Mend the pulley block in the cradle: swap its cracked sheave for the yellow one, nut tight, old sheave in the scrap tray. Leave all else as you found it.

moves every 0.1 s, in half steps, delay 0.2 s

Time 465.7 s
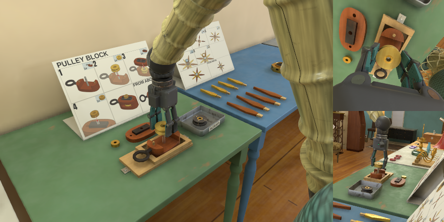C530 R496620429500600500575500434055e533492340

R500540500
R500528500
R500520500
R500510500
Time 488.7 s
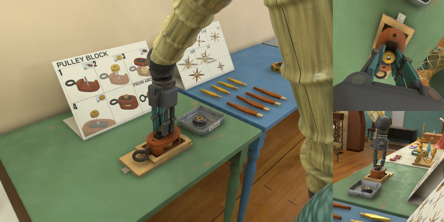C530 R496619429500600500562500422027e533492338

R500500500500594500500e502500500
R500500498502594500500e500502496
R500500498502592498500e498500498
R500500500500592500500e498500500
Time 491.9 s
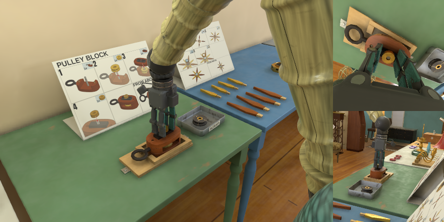C530 R496619429500600500560500580041e533493338

R502500500500418500500e567468557
R502498502500398500500e579466572
R500498500500396500500e565476561
R498500498498398500500e532490533
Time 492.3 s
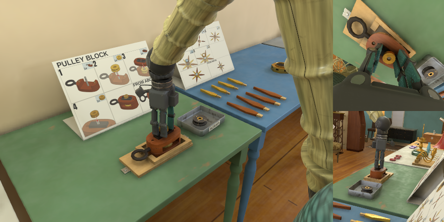C530 R496620429500600500534500594041e540490344

R500500498498398500500e508498510
R500500500500400500500e502500502
R502500500500400500500e500498500
R502500500500400500500e500500500
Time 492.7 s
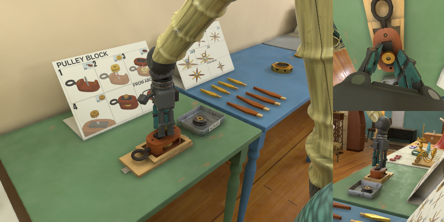C530 R496619429500600500458500591041e548486352

R500500500500398500500e500500498
R500498498498398500500e500500498
R500498498498400500500e498500498
R500500500500398500500e498500500
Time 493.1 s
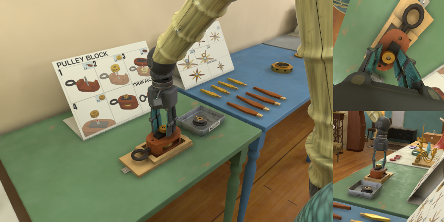C530 R496620429500600500404500529041e548486352

R498500500500398500500e498500498
R498500498500400500500e498500498
R500500498500398500500e500500498
R500500500498398500500e500500500
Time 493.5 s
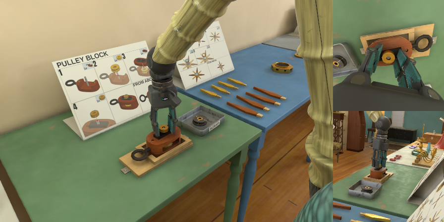C530 R496619429500600500411500455041e548486352

R500500500498398500500e500500500
R500500500500398500500e500500500
R502498500500400500500e502500500
R502498500498400500500e500500500
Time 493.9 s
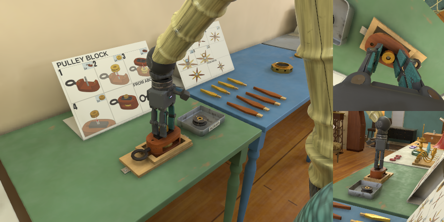C530 R496620429500600500467500406041e548486352

R500500500498400500500e500500500
R500500500500398500500e500500500
R500500498500398500500e500500500
R500500498500400500500e498500500
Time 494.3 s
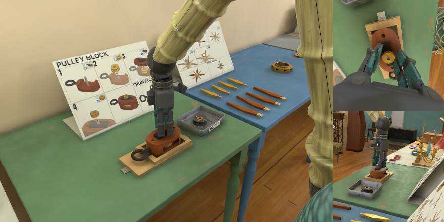C530 R496619429500600500531500405041e548486352

R500500500500400500500e498500500
R500498500498400500500e498500500
R500498500498400500500e500502500
R500500500500418500500e500502498
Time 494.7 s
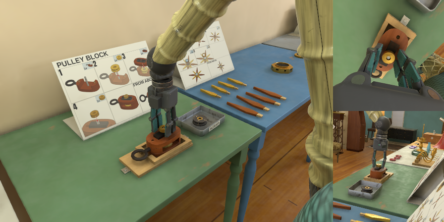C530 R496620429500600501588500453041e548486352

R500500500500456500500
hold
hold
hold
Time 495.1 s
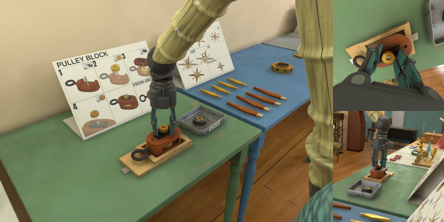C530 R496619429500600500600500508041e549486353

R500500498500502500460
hold
hold
hold
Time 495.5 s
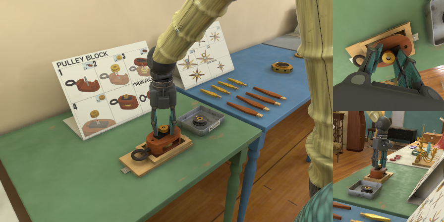C530 R496619429500600500600500507029e549486353

R500500500500520500500
R500498500502564500500
R500498498502594500500
R498498498502600500500
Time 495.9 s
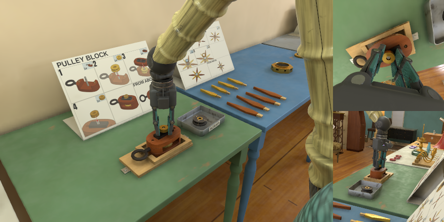C530 R496619429500600500600500495027e544488348

R500498500502594500500e448524454
R500498500502592500500e479510481
R500498500500592500500e492504492
R500498500500592500500e498502496
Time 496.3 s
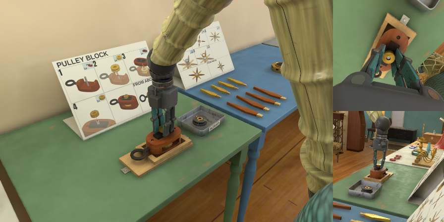C530 R496620429500600500571500430027e533492339

R498498498502592498500e500500498
R500498500500594500500e506496504
R500498500500594500500e502498502
R500498500502592500500e498502496
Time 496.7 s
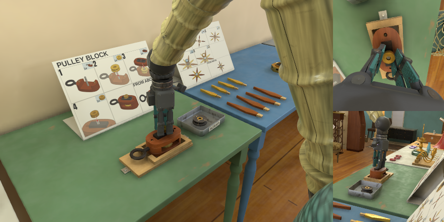C530 R496620429500600500510500400027e533492339

R500498500502592500500e502500500
R502498500500594500500e500500498
R502498500500594500500e498502498
R500498498502592498500e500500498
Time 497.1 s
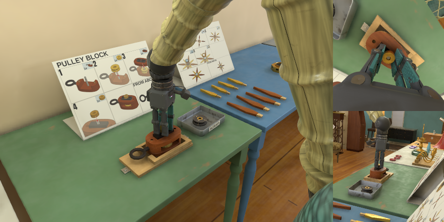C530 R496620429500600500444500417027e533492339

R500498498500592498500e498502498
R500498500500594500500e500500500
R500498500502594500500e500500498
R500498500502592498500e500500500
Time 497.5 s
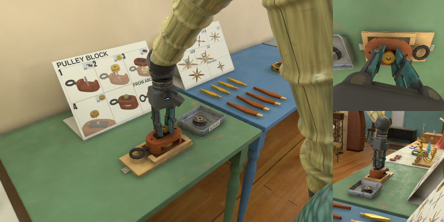C530 R496620429500600500404500473027e533492339

R500498500500592498500e498502498
R500498500500592500500e494504494
R500498498502594500500e498500496
R500498498502594498500e498500498
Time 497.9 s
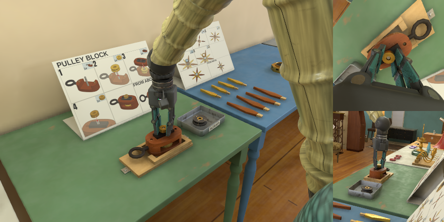C530 R496620429500600500409500540027e533493339

R500498500500592498500e498502500
R500498500500592500500e498502500
R500498500500592500500e500500500
R500498500500594500500e502500502
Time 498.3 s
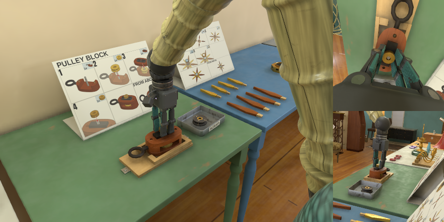C530 R496620429500600500456500590027e533493339

R500498500500594500500e500502498
R500498500500592500500e500500502
R500498500500592500500e500498502
R500498500500568500500e502498502
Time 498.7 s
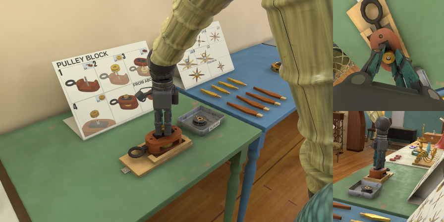C530 R496620429500600500524500597027e533493339

R500498500500532500500
hold
hold
R500498500500500500514
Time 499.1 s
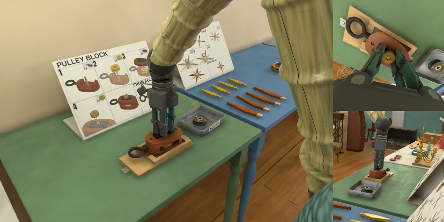C530 R496620429500600500560500580027e533493338

hold
hold
hold
R500500498500488500500e512494509
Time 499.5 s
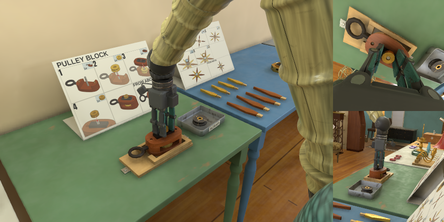C530 R496620429500600500560500580042e533493338

R500500498500448500500e542478536
R500500500500410500500e567468561
R500500500498396500500e577470573
R500500498498396500500e556480553
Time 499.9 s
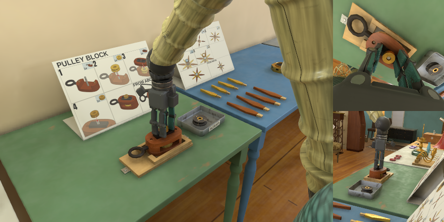C530 R496620429500600500537500593042e541489345

R500500498500400500500e525492523
R498500498500400500500e504498504
R500500500500400500500e500500500
R502500502500400500500e500500500
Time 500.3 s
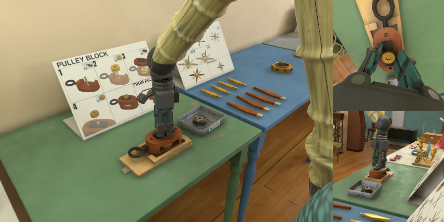C530 R496620429500600500462500592042e548486352

R502498500498398500500e500500500
R500498498498398500500e500500500
R500500500500400500500e500500500
R500500500500400500500e500500498
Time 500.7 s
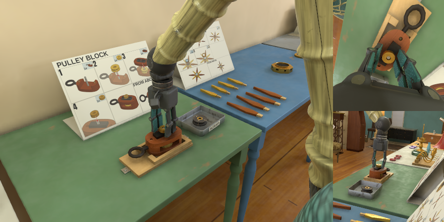C530 R496620429500600500409500541042e548486352

R500500498500398500500e500500498
R500500498500398500500e500500498
R500500498498398500500e498500498
R498500500498400500500e498500498
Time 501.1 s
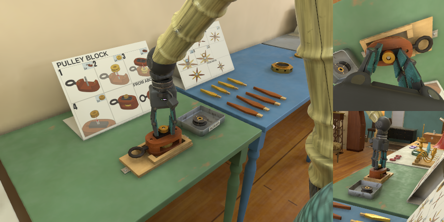C530 R496620429500600500403500476042e548486352

R498500500500400500500e498500500
R500498500500398500500e500500500
R502498500500398500500e502500500
R502500500498400500500e500500500
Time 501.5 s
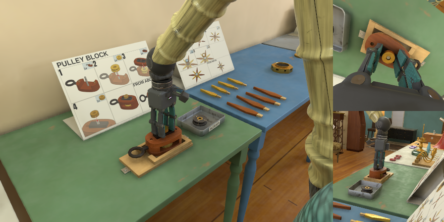C530 R496620429500600500454500411042e548486352

R500500500498400500500e500500500
R500500500500398500500e500500500
R500500498500398500500e500500500
R500498498500398500500e500500500
